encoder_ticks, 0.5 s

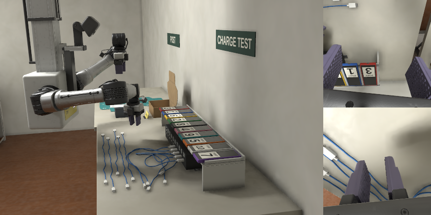R joints 100 21 -100 113 -86 74 20, 427 1 97, 3 10 -99, 95 -32 0, 25. L joints 122 51 -79 124 128 -107 81, 330 207 347, 0 0 -100, 0 100 0, 94. Torso joints 258. Base. Camera 685 -1866 613, -6 97 -23, 100 5 -3
3183,2285,908,3338,1066,2896,2277,25,3437,2626,1151,3457,3508,835,2968,94,258,0,0,2048

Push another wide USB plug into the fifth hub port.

3173,2144,921,3340,1065,2884,2177,25,3437,2627,1151,3457,3509,835,2968,94,257,0,0,2048
